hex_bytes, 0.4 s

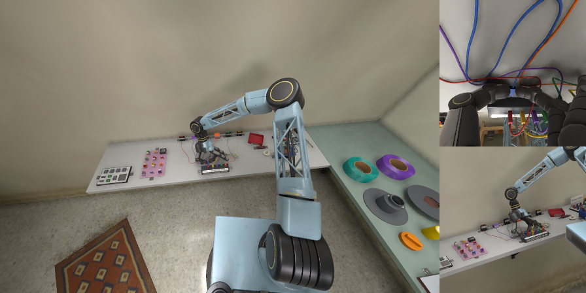R -77 826 546, 14 95 -29, 97 -8 21, 8, tips 0 -17 158, 30 125 157, 0 15 160, -30 125 156. Camera 832, 0 77 64, 100 0 0

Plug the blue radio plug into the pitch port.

800800800800800800FFF80081D7DC8007A784D8007B27D58007AB849
